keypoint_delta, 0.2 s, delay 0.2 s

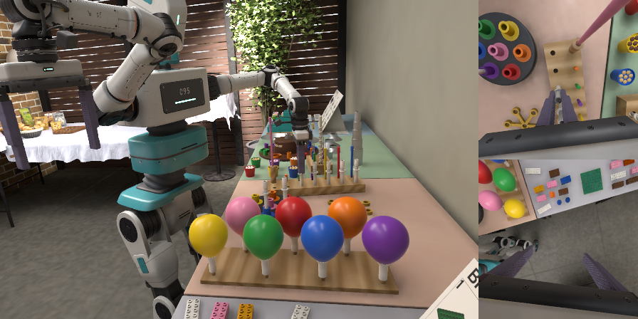R -352 140 611, 0 100 0, -56 0 -83, 128. L 214 442 1268, 0 100 0, 3 0 100, 15. Base. Camera 550, -2 29 96, 100 8 0

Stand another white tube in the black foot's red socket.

R500500500 L499467499500499486501499514 B500500500
